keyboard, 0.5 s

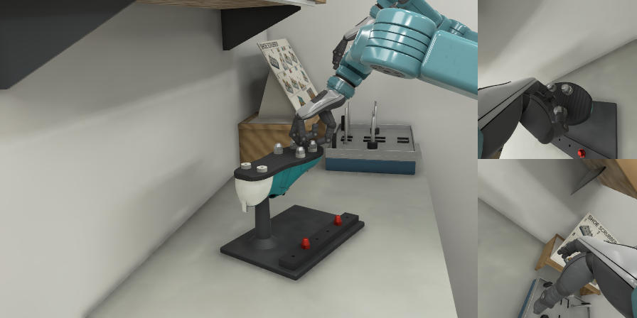R 335 117 1321, 0 100 0, -88 0 48, 96, tips 15 -12 123, 21 106 124, 4 106 125. L 158 273 1001, 0 100 0, 99 0 13, 5, tips 18 -32 106, 18 -60 108, 7 -44 66. Base. Camera 470, -1 28 96, 100 5 0

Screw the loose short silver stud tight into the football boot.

L> a1 w1 e57 x5 middle 0 -1 -3
